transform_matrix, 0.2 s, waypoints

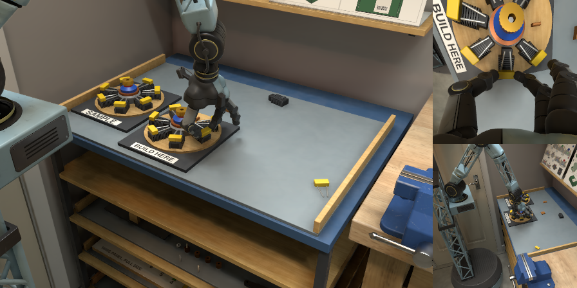R 530 -230 77, 16 14 -98, 94 -34 10, 29, tips 0 -24 174, 30 95 176, 0 28 178, -30 94 177. Camera -413 -760 718, 75 39 -54, 46 -89 0
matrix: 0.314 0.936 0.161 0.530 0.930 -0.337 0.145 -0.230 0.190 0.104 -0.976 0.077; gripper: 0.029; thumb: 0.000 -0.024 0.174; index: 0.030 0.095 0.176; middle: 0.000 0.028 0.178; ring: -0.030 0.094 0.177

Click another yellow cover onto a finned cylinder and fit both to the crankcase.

matrix: 0.315 0.936 0.157 0.528 0.930 -0.337 0.148 -0.227 0.192 0.099 -0.976 0.070; gripper: 0.014; thumb: 0.000 -0.012 0.170; index: 0.030 0.096 0.176; middle: 0.000 0.004 0.170; ring: -0.030 0.095 0.176
